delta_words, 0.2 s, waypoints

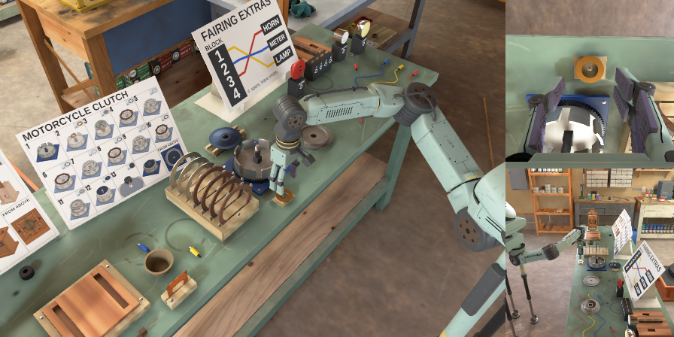R 83 934 857, 0 100 0, -66 0 -75, 66. Base. Camera 1837, -1 72 70, 100 1 0

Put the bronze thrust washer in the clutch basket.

R left 1 down 27 away 1 tipaway 0
